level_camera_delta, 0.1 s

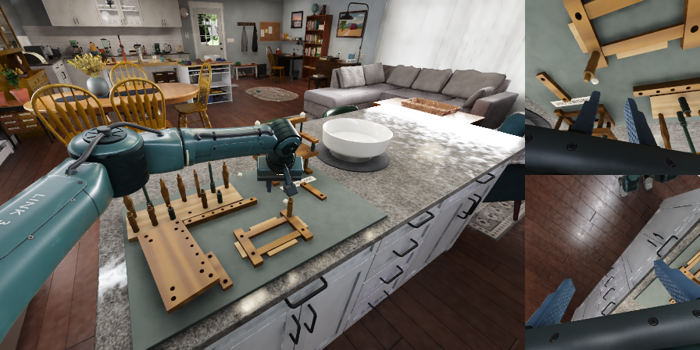R 381 109 156, 0 100 0, -98 0 17, 110. L 42 376 520, 0 91 41, -100 0 0, 35. Base. Head 10 33. Camera 516, 0 54 84, 100 0 0

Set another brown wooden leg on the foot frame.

R500500500 L447490493497500500500 B500500500
